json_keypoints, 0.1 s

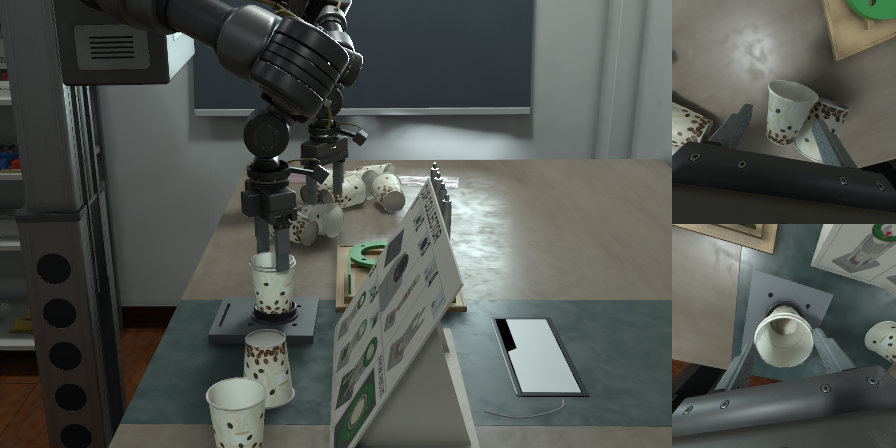R 295 -270 127, 1 1 -100, 41 -91 0, 72. L 395 183 92, 0 0 -100, -63 -78 0, 80. Base. Camera 352 -1556 625, 4 94 -33, 100 -4 -1
{"right": {"points": [294.0, -270.2, 247.1, 276.0, -227.7, 127.2, 313.3, -311.4, 127.0]}, "left": {"points": [394.9, 183.0, 212.4, 363.6, 143.9, 92.5, 426.4, 221.2, 92.2]}, "base": [0.0, 0.0, 0.000]}

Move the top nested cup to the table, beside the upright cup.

{"right": {"points": [294.1, -270.1, 250.0, 276.2, -228.0, 130.1, 313.3, -311.2, 129.9]}, "left": {"points": [394.9, 182.8, 212.4, 363.6, 143.7, 92.6, 426.4, 221.1, 92.3]}}
